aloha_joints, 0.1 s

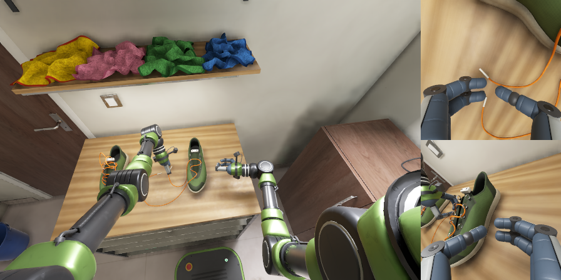R joints 14 -1 82 84 -90 30, 547 -122 977, 64 59 -50, 42 -81 -42, 11, tips 0 -15 129, 12 14 130, -12 13 131. L joints -3 40 34 17 -114 19, 592 151 914, -4 -8 -100, -96 -28 6, 13, tips 0 15 129, 12 -15 131, -12 -15 130. Torso joints 788. Base. Camera 108 -11 1785, 59 -9 -80, -15 -99 0
[-0.057, 0.697, 0.588, 0.303, -1.986, 0.340, 0.10, 0.000, 0.015, 0.129, 0.012, -0.015, 0.131, -0.012, -0.015, 0.130, 0.250, -0.021, 1.423, 1.457, -1.573, 0.525, 0.09, 0.000, -0.015, 0.129, 0.012, 0.014, 0.130, -0.012, 0.013, 0.131, 0.788, 0.000, 0.000, 0.000]

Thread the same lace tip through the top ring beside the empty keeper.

[-0.010, 0.584, 0.796, 0.573, -1.930, 0.906, 0.10, 0.000, 0.015, 0.129, 0.012, -0.015, 0.130, -0.012, -0.014, 0.130, 0.250, -0.022, 1.425, 1.457, -1.573, 0.525, 0.09, 0.000, -0.015, 0.129, 0.012, 0.014, 0.130, -0.012, 0.014, 0.130, 0.788, 0.000, 0.000, 0.000]
